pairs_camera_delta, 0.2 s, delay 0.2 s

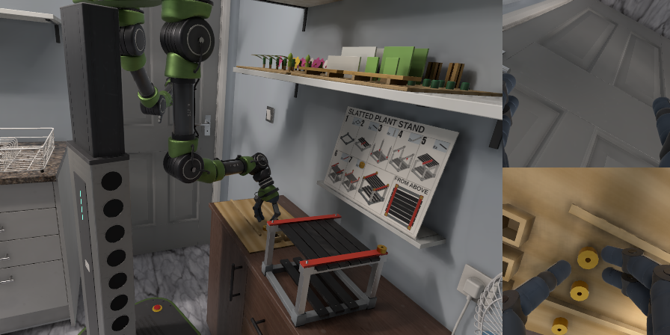R 61 214 1305, -8 94 32, -82 -24 52, 29, tips 0 -23 145, 12 23 146, -12 22 146. L -497 -315 1949, -6 68 73, -76 45 -47, 126, tips 0 75 145, 12 -74 147, -12 -74 147. Base. Camera 1471, 8 -94 -32

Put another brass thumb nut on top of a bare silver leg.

R: position x=+0 y=+3 z=+1 rotation rx=+0.3 ry=+0.0 rz=+0.1 grip=+1 thumb thumb_x=+0 thumb_y=+0 thumb_z=+0 index index_x=+0 index_y=+0 index_z=+0 middle middle_x=+0 middle_y=+0 middle_z=+0 | L: position x=+0 y=+0 z=+0 rotation rx=+0.1 ry=+0.0 rz=+0.0 | base forward=+0 left=+0 turn_left=+0.0
